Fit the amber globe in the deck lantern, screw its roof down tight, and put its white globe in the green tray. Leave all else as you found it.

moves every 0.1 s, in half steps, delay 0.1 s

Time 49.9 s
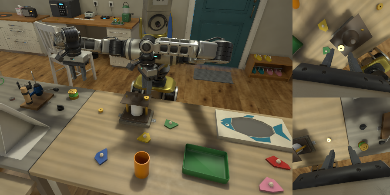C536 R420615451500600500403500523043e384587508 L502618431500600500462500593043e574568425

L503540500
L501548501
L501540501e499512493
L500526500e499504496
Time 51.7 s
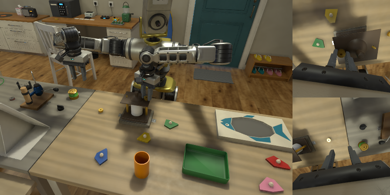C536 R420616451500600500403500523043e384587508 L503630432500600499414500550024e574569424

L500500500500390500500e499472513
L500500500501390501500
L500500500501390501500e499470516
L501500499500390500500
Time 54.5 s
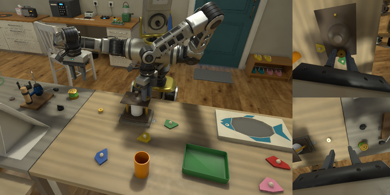C536 R420616451500600500403500523043e384587508 L503629431500600500565500576034e564540446

L500498500500608500500
L500500500500610500500
L500500500500610500500
L500500500500610500500
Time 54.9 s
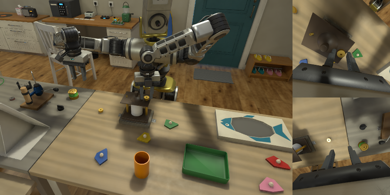C536 R420615451500600500403500523043e384587508 L503629432500600500600500503034e570548438

L500500500500610500500
L500500500500608500500e510530479
L500500500500608500500
L500500500500610500500
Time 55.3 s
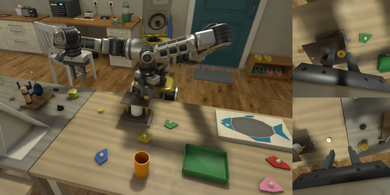C536 R420616451500600500403500523043e384587508 L503629432500600500570500428034e572555432

L500500500500610500500e506528483
L500502500500608500500
L500500500500610500500
L500500500500610500500e506526486
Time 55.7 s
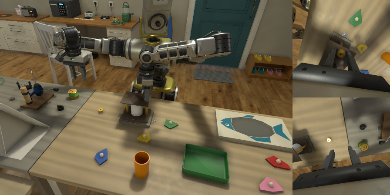C536 R420615451500600500403500523043e384587508 L503629432500600500493500400034e574562428

L500500500500608500500
L500500500500610500500
L500500500500610500500e503524489
L500500500500610500500
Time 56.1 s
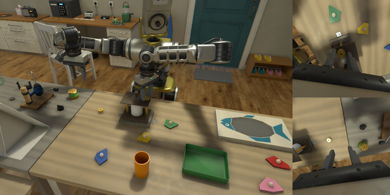C536 R420615451500600500403500523043e384587508 L503629431500600500421500438034e574568425

L500502500500610500500
L500502500500608500500e500520492
L500500500500608500500
R500500500 L500500500500610500500
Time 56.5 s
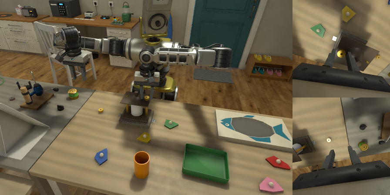C536 R420615451500600500403500523043e384587508 L503629431500600499401500516034e574573423

L500502500500610500500e499522493
L500502500500610500500
L499502501500594500466
L500502500500516500500
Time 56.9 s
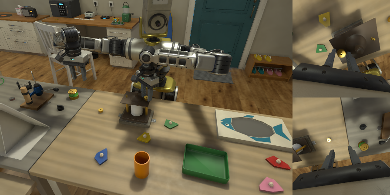C536 R420616451500600500403500523043e384587508 L503629431500600500445500584034e574578421

L500500500500434500500e500482506
L500500500500398500500
L500500500500390500500
L500500500500390500500e500476508
